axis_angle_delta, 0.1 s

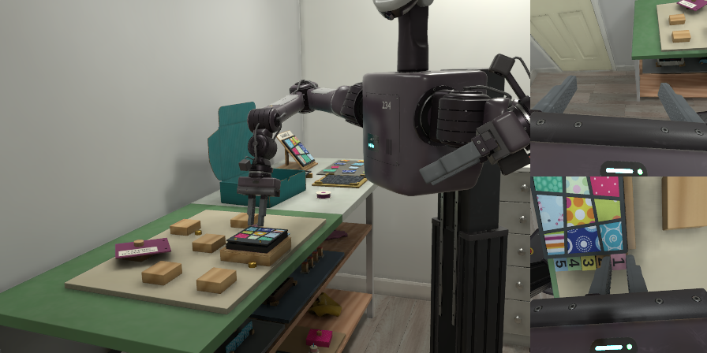R 386 -241 71, 21 27 -94, 77 -64 -1, 19. L 319 500 332, 76 -42 -49, -58 -78 -23, 110. Base. Camera 738 1137 491, -26 -94 -20, -96 28 -5

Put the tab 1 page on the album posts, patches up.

right position: 0.0 -0.1 0.0; rotation: 0.54 -0.06 0.84 0.1; gripper: 0.0
left position: 0.0 0.0 0.0; rotation: 0.51 -0.85 0.09 0.1
base: 0.0 0.0 0.0
